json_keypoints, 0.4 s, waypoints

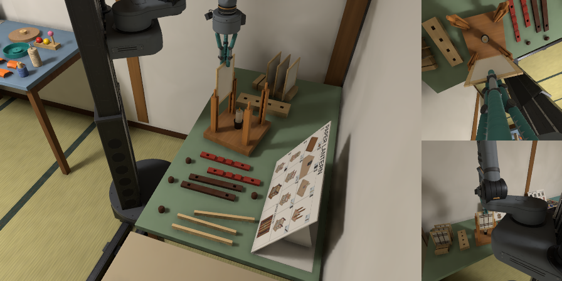R 380 -146 329, 0 0 -100, -27 -96 0, 11. Base. Camera 46 -1245 999, 18 70 -69, 97 -24 0
{"arm": {"points": [379.9, -146.4, 448.7, 383.9, -131.1, 328.8, 375.5, -160.8, 328.7]}, "base": [0.0, 0.0, 0.000]}

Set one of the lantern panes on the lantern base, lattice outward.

{"arm": {"points": [379.1, -146.5, 383.7, 382.2, -137.0, 263.7, 376.6, -156.6, 263.7]}}
